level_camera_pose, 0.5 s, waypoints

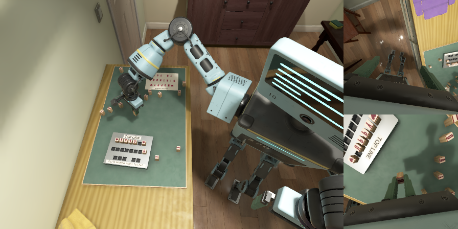R -194 838 563, -1 100 -1, -72 0 70, 17. L 251 503 35, 0 100 0, -84 0 54, 110. Base. Camera 949, 0 84 54, 100 0 0
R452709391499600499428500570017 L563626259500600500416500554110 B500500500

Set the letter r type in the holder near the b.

R454711355500600499489501599000 L563626259500600500416500553110
